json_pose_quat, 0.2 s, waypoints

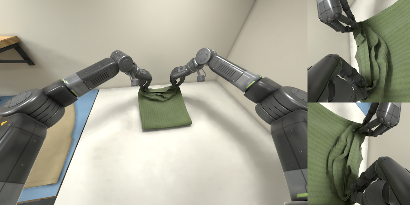R 676 -169 110, 29 -7 -95, 22 98 0, 0, tips 13 36 125, 23 48 125, 5 50 126, -12 47 121, -28 49 110. L 659 24 110, 27 12 -95, -40 92 0, 1, tips 15 -36 126, 24 -52 126, 4 -53 126, -13 -47 122, -28 -49 109. Base. Head -3 35. Camera 161 -5 473, 71 -4 -70, -5 -100 1
{"right": {"position": [0.676, -0.169, 0.110], "rotation": [0.151, 0.108, 0.982, -0.017], "gripper": 0.000, "thumb": [0.013, 0.036, 0.125], "index": [0.023, 0.048, 0.125], "middle": [0.005, 0.050, 0.126], "ring": [-0.012, 0.047, 0.121], "little": [-0.028, 0.049, 0.110]}, "left": {"position": [0.659, 0.024, 0.110], "rotation": [0.148, -0.199, 0.968, 0.032], "gripper": 0.001, "thumb": [0.015, -0.036, 0.126], "index": [0.024, -0.052, 0.126], "middle": [0.004, -0.053, 0.126], "ring": [-0.013, -0.047, 0.122], "little": [-0.028, -0.049, 0.109]}, "base": [0.000, 0.000, 0.000], "head": [-0.052, 0.618]}

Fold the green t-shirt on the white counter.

{"right": {"position": [0.691, -0.168, 0.093], "rotation": [0.159, 0.121, 0.980, -0.019], "thumb": [0.017, 0.062, 0.116], "index": [0.020, 0.038, 0.121], "middle": [0.005, 0.042, 0.122], "ring": [-0.012, 0.047, 0.122], "little": [-0.028, 0.050, 0.110]}, "left": {"position": [0.675, 0.026, 0.093], "rotation": [0.160, -0.212, 0.963, 0.035], "gripper": 0.000, "thumb": [0.017, -0.062, 0.116], "index": [0.020, -0.038, 0.121], "middle": [0.005, -0.045, 0.122], "ring": [-0.013, -0.048, 0.122], "little": [-0.028, -0.050, 0.109]}, "head": [-0.051, 0.620]}
